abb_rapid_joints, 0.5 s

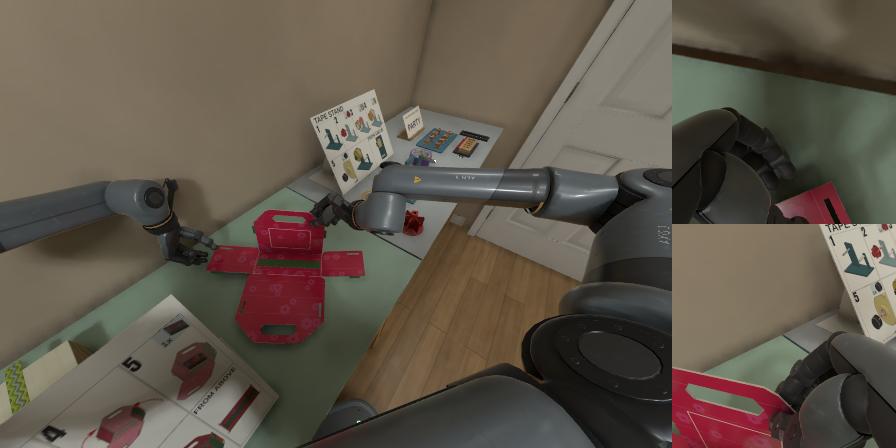R joints 57 81 -63 123 -134 36 -70, 534 -78 148, 19 69 -70, 97 -26 0, 0, tips 19 46 120, 25 59 124, 6 59 123, -14 43 56. L joints 83 66 -100 76 -72 66 -72, 594 220 58, -4 -64 -77, -4 -77 64, 34, tips 17 -22 123, 26 -72 125, 6 -72 125, -13 -40 67. Torso joints 629. Base. Head -16 46. Camera 126 -22 565, 67 -19 -72, -28 -96 0
T_ROB_R: MoveAbsJ [57.2,80.8,-62.8,123.5,-134.1,35.5,-69.8], vmax, fine, tool0;
T_ROB_R: g_MoveTo 0.0;
T_ROB_R: Set_thumb [18.5,45.5,120.3];
T_ROB_R: Set_index [24.6,58.8,124.3];
T_ROB_R: Set_middle [5.6,58.9,123.2];
T_ROB_R: Set_ring [-13.5,42.6,55.9];
T_ROB_L: MoveAbsJ [82.7,66.0,-99.5,76.3,-71.6,66.2,-71.7], vmax, fine, tool0;
T_ROB_L: g_MoveTo 34.0;
T_ROB_L: Set_thumb [17.2,-21.7,123.2];
T_ROB_L: Set_index [25.8,-72.1,124.5];
T_ROB_L: Set_middle [5.6,-72.3,124.6];
T_ROB_L: Set_ring [-13.1,-40.0,66.9];
Set_torso [628.8];
Set_base [0.0,0.0,0.0];
Set_head [-16.1,46.0];

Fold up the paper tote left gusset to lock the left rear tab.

T_ROB_R: MoveAbsJ [57.2,80.7,-63.1,123.1,-133.7,35.6,-70.1], vmax, fine, tool0;
T_ROB_R: Set_thumb [19.5,59.5,114.2];
T_ROB_R: Set_index [23.7,50.1,120.9];
T_ROB_R: Set_middle [5.6,51.9,119.9];
T_ROB_R: Set_ring [-13.4,42.6,55.8];
T_ROB_L: MoveAbsJ [82.0,62.8,-99.7,77.4,-73.3,64.3,-67.6], vmax, fine, tool0;
T_ROB_L: g_MoveTo 33.9;
T_ROB_L: Set_thumb [17.0,-21.5,123.2];
T_ROB_L: Set_index [25.3,-72.0,124.5];
T_ROB_L: Set_middle [5.6,-72.5,124.3];
T_ROB_L: Set_ring [-13.1,-40.0,67.2];
